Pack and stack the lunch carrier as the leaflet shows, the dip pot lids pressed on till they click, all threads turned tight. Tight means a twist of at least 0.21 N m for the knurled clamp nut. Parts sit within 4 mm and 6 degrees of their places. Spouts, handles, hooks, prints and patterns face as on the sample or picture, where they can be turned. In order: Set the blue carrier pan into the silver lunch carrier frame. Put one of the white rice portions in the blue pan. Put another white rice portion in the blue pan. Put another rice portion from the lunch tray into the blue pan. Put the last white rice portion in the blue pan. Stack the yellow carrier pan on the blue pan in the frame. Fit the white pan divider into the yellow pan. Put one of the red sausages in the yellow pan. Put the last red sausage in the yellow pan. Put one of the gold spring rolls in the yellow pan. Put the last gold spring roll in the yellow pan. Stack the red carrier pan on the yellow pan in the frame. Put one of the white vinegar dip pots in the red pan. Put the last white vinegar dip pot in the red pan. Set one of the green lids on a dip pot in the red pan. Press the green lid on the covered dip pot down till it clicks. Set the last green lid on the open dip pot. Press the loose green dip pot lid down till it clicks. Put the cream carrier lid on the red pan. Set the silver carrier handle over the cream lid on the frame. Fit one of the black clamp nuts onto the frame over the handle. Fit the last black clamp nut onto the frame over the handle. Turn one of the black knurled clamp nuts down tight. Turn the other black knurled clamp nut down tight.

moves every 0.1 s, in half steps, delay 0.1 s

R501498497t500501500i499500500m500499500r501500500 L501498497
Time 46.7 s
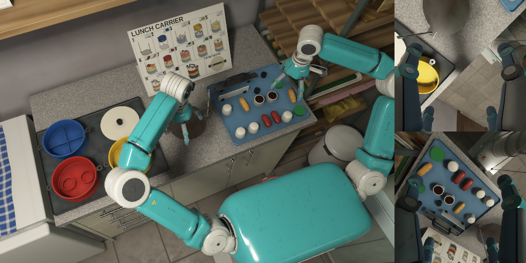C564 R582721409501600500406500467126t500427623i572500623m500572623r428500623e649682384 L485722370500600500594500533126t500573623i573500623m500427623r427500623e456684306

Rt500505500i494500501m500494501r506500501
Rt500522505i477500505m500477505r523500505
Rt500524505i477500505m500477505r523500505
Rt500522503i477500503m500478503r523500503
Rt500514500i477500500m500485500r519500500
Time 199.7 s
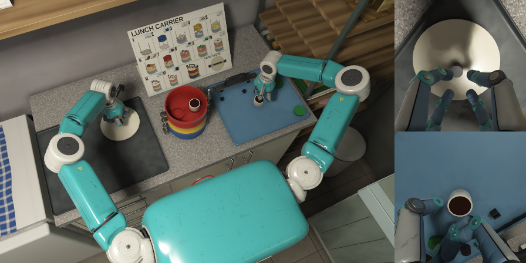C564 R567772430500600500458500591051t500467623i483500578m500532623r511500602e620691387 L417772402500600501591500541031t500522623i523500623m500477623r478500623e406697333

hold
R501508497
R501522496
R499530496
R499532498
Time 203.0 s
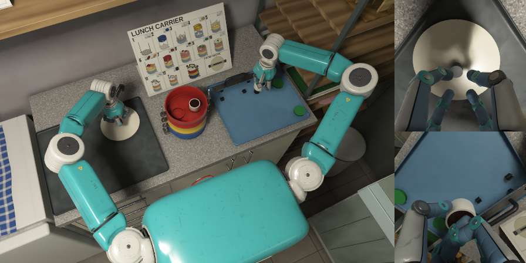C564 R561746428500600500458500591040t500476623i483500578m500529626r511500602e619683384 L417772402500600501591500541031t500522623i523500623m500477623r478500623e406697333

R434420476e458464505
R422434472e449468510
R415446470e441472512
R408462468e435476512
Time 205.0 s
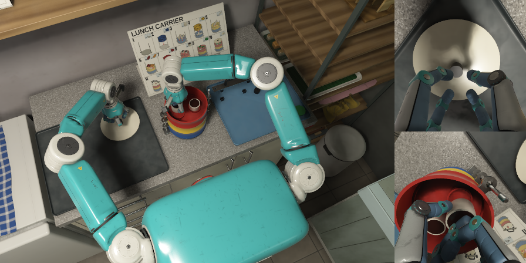C564 R480745400500600500458500591040t500476623i483500578m500529626r511500602e551678388 L417772402500600501591500541031t500522623i523500623m500477623r478500623e406697333

hold
hold
R503512497
R503526497
R503530497
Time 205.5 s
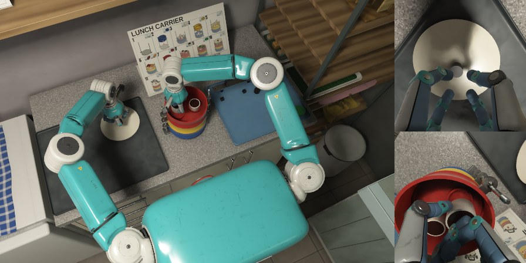C564 R480746400500600500458500591040t500476623i483500578m500529626r511500602e551679388 L417772402500600501591500541031t500522623i523500623m500477623r478500623e406697333

R501526497
R501520497
R501514497
R501510497
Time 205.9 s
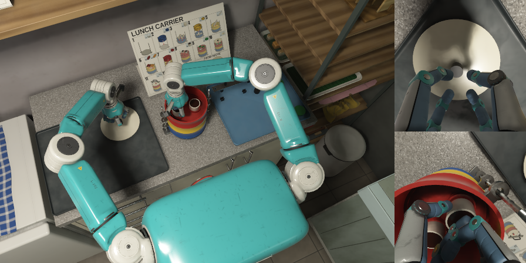C564 R480752400500600500458500591040t500476623i483500578m500529626r511500602e551682390 L417772402500600501591500541031t500522623i523500623m500477623r478500623e406697333

R501508497
hold
hold
R499498498
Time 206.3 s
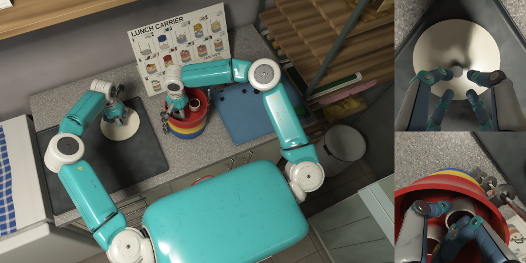C564 R480755400500600500458500591040t500476623i483500578m500529626r511500602e551683390 L417772402500600501591500541031t500522623i523500623m500477623r478500623e406697333

hold
Rt500495500m500504500
Rt500496499
hold
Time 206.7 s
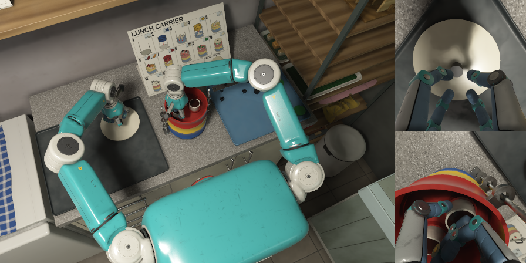C564 R480755400500600500458500591041t500475623i483500578m500530626r511500602e551683390 L417772402500600501591500541031t500522623i523500623m500477623r478500623e406697333

Rt500495500
Rt500492501m500502499
Rm500502499
Rt500495501
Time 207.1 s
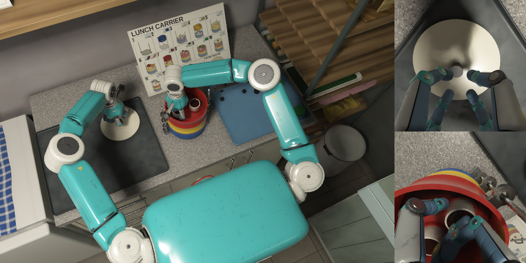C564 R480755400500600500458500591051t500468622i483500578m500533626r511500602e551683390 L417772402500600501591500541031t500522623i523500623m500477623r478500623e406697333

Rm500502499
Rm500502499
hold
Rm500500499
hold
Rm500499499
R502494499
R504474499
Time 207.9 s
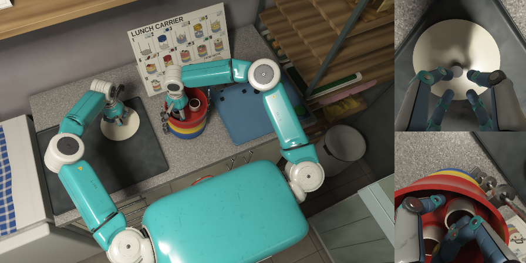C564 R480755400500600500458500591058t500464623i483500578m500535623r511500602e551683390 L417772402500600501591500541031t500522623i523500623m500477623r478500623e406697333

R509450501e510474493
R531434511e532464494
R553428523e554464500
R573440534e569472506
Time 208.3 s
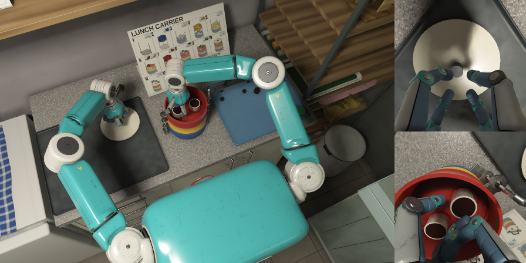C564 R483746401500600500458500591058t500464623i483500578m500535623r511500602e554678389 L417772402500600501591499541031t500522623i523500623m500477623r478500623e406697333

R586456540e578480509
R590470541e582488508
R593478542e581494504
R595484542e578500503
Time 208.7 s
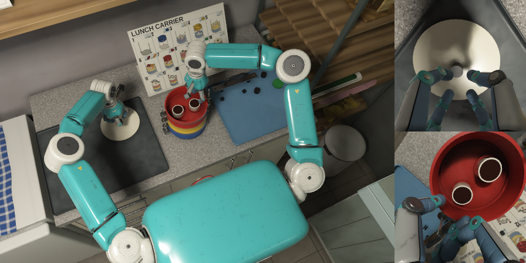C564 R501736410500600500458500591058t500464623i483500578m500535623r511500602e571673390 L417772402500600501591500541031t500522623i523500623m500477623r478500623e406697333

R595490544e576504502
R595494544e573506498
R593496544e568508496
R593496544
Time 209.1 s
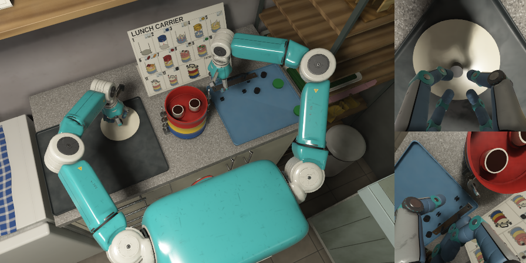C564 R521734420500600500458500591058t500464623i483500578m500535623r511500602e588674390 L417772402500600501591500541031t500522623i523500623m500477623r478500623e406697333

R595498544
R595498544
R593498544
R595500542e545510488
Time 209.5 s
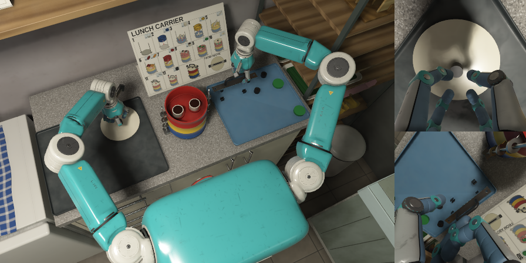C564 R542734430499600500458500591058t500464623i483500578m500535623r511500602e603677389 L417772402500600501591500541031t500522623i523500623m500477623r478500623e406697333

R595502544
R593508542
R593516542
R590526541499500498500
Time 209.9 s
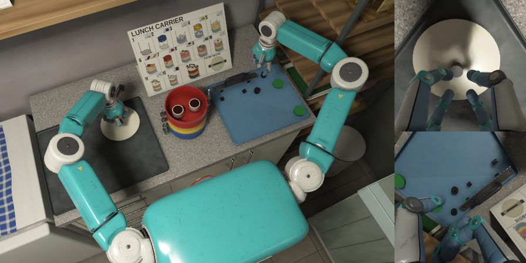C564 R562735440499600500458500591058t500464623i483500578m500535623r511500602e612680386 L417772402500600501591500541031t500522623i523500623m500477623r478500623e406697333

R586536540e519522500
R581548538e515524502
R571560532e514530504
R558574526e511534507
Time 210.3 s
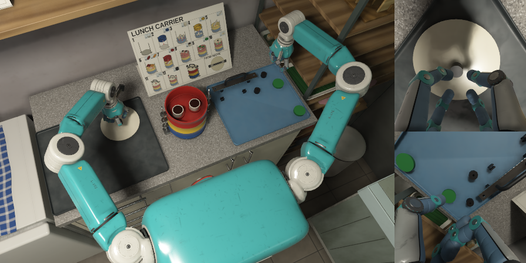C564 R581744450500600500458500591058t500464623i483500578m500535623r511500602e617686386 L417772402500600501591500541031t500522623i523500623m500477623r478500623e406697333

R546586521e505536511
R531592513
R517590507
R507570502502500499500
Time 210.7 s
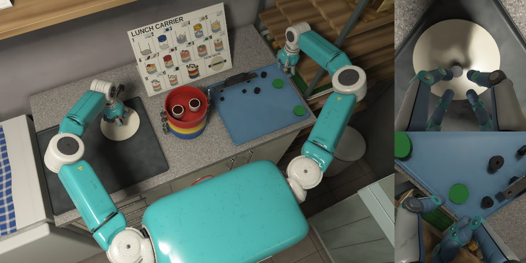C564 R591762455500600499458500591058t500464623i483500578m500535623r511500602e618694389 L417772402500600501591500541031t500522623i523500623m500477623r478500623e406697333

R502544499
R501520497
R501508497
hold
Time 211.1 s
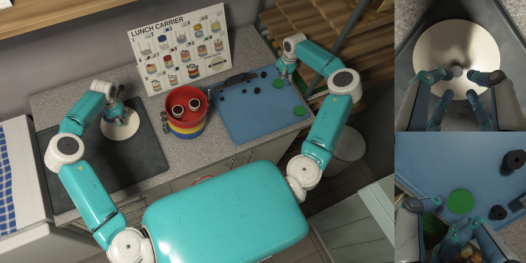C564 R592774456500600500458500591058t500464623i483500578m500535623r511500602e618699390 L417772402500600501591500541031t500522623i523500623m500477623r478500623e406697333

hold
hold
R499510496
R497524497
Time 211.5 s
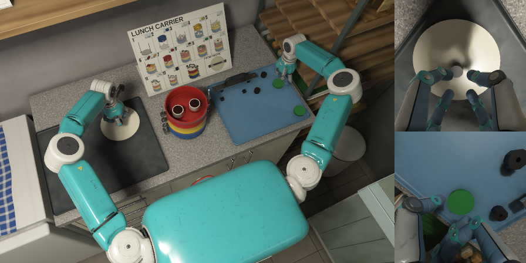C564 R592775456500600500458500591058t500464623i483500578m500535623r511500602e618699390 L417772402500600501591500541031t500522623i523500623m500477623r478500623e406697333

R497532499
R500532500
R501526497
R501518497e495506504
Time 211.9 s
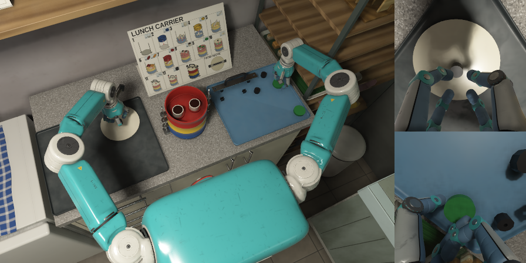C564 R592782455500600500458500591058t500464623i483500578m500535623r511500602e617702392 L417772402500600501591500541031t500522623i523500623m500477623r478500623e406697333

Re493498504
hold
hold
hold
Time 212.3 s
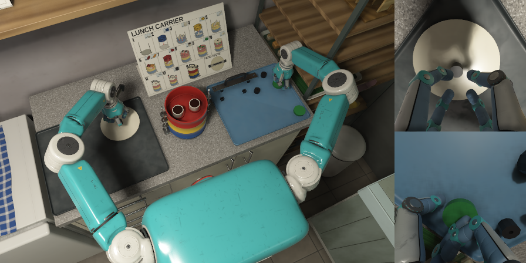C564 R592784455500600500458500591058t500464623i483500578m500535623r511500602e616703392 L417772402500600501591500541031t500522623i523500623m500477623r478500623e406697333

Rt500506500m500498501
hold
Rt500506500m500498501
Rm500498501
Rt500501500m500498501
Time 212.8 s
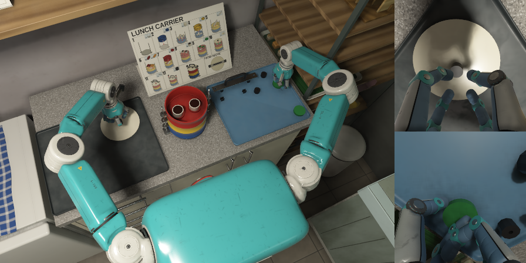C564 R592784455500600500458500591051t500469623i483500578m500533624r511500602e616703392 L417772402500600501591500541031t500522623i523500623m500477623r478500623e406697333

Rm500497501
Rt500501499
Rt500503499m500496500
hold
Rt500505499
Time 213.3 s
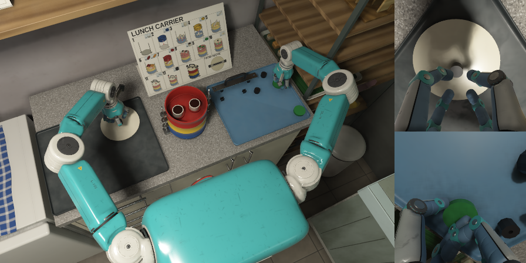C564 R592784455500600500458500591048t500470623i483500578m500532625r511500602e616703392 L417772402500600501591500541031t500522623i523500623m500477623r478500623e406697333

Rt500505498
hold
R499494498
R499474498
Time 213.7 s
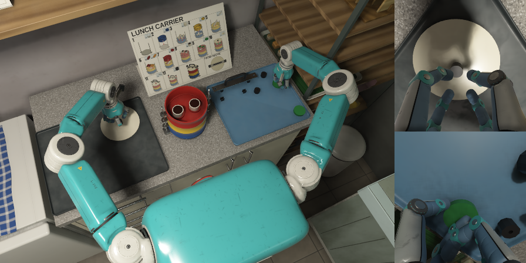C564 R592784455500600500458500591047t500472622i483500578m500532626r511500602e616703392 L417772402500600501591500541031t500522623i523500623m500477623r478500623e406697333

R499448498
R497420497
R494402495
R487394492
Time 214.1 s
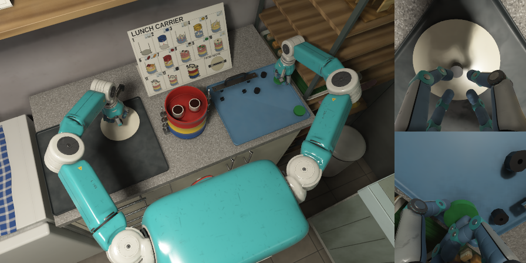C564 R591774455500600500458500591047t500472622i483500578m500533626r511500602e618698390 L417772402500600501591500541031t500522623i523500623m500477623r478500623e406697333

R479394488e500456485
R467398481e494456487
R457404478e491462490
R447414470e489464491
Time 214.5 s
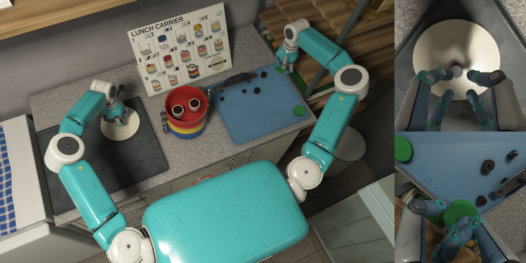C564 R587752453500600500458500591047t500472622i483500578m500533626r511500602e618689387 L417772402500600501591500541031t500522623i523500623m500477623r478500623e406697333

R435424466
R423436461
R416448459
R413460456
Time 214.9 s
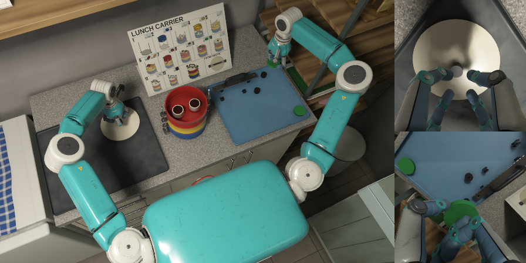C564 R573735446500600501458500591047t500472622i483500578m500533626r511500602e615682386 L417772402500600501591500541031t500522623i523500623m500477623r478500623e406697333

R408470453e465474502
R407482451e460476506
R405488452499500503500e456480507
R405494452
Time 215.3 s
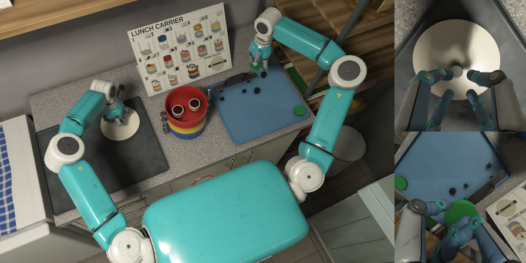C564 R553729436501600500458500591047t500472622i483500578m500533626r511500602e607676387 L417772402500600501591500541031t500522623i523500623m500477623r478500623e406697333

R405496452
R405496452
R405496450e435484508
R405498452e432484502
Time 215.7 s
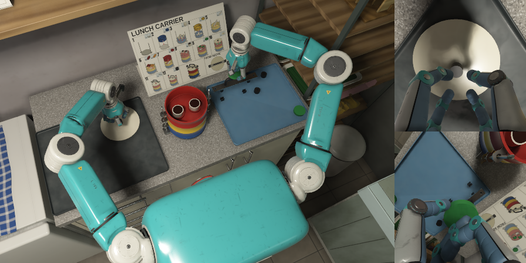C564 R532728425500600500458500591047t500472622i483500578m500533626r511500602e596674389 L417772402500600501591500541031t500522623i523500623m500477623r478500623e406697333

R405496452
R405498452
R408502453
R420526458e430504499
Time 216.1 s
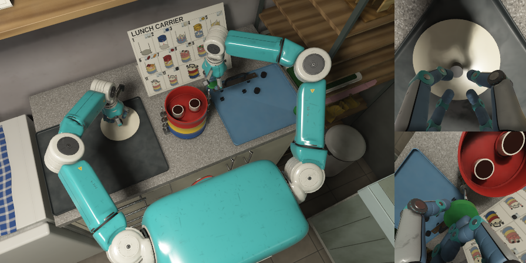C564 R511729415500600500458500591047t500472622i483500578m500533626r511500602e580671390 L417772402500600501591500541031t500522623i523500623m500477623r478500623e406697333

R432548464
R460552479
R487546492
R499530496
